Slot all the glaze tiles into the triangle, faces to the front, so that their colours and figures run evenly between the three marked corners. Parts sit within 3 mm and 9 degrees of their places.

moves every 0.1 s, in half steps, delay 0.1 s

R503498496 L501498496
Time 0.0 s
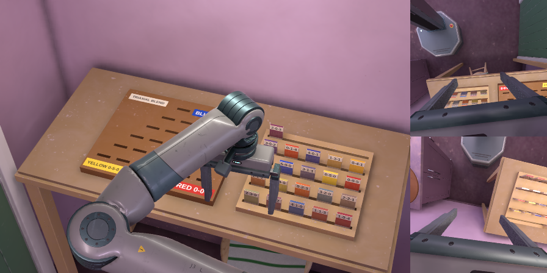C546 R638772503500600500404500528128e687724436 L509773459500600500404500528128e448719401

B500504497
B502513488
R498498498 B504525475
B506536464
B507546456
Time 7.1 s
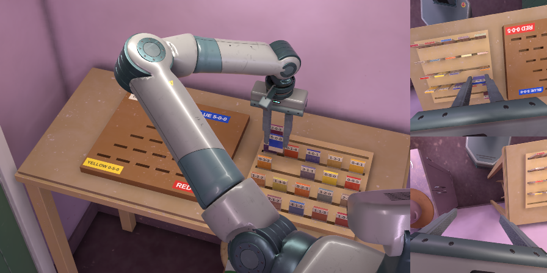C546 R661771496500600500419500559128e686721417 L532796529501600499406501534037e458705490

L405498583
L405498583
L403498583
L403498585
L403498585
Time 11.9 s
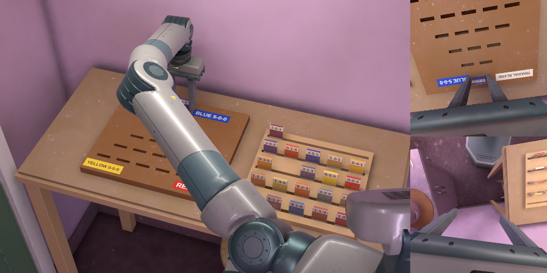C546 R661771496500600500419500559128e687721417 L474814581500600500406500534046e460724499

L508436485
L520432471
L538446443
L558462417
L573480399
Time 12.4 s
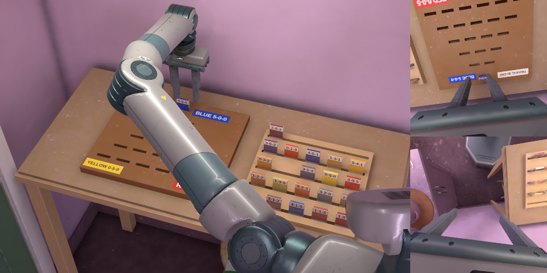C546 R661771496500600500419500559128e687721417 L480803574500600500406500534046e453720493

L578490394
L580498392
L580500392
L580498390
L578498390
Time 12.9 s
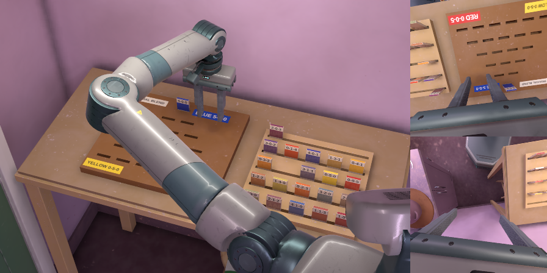C546 R661771496500600500419500559128e687721417 L497802551499600501406499534046e443724485

L578498390
L578500390
L578498390
L580498390
L580498390
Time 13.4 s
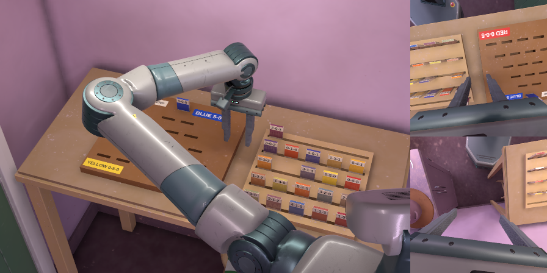C546 R661771496500600500419500559128e687721417 L515802528499600501406499534046e443721484

L580498390
L578500390
L580500390
L580500390e568436530
L580500390
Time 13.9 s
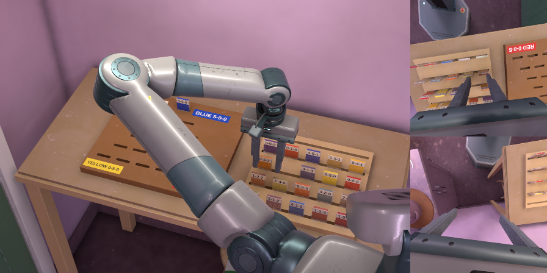C546 R661771496500600500419500559128e686721417 L532802505499600501406499534046e454707488

L575504398
L568508407
L552516431
L533520454
L518516476
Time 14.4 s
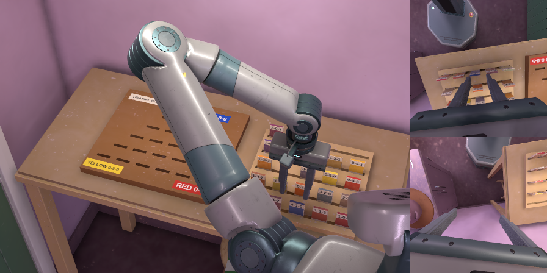C546 R661771496500600500419500559128e686721417 L545804487499600501406499534046e472695494

hold
hold
hold
hold
hold
hold
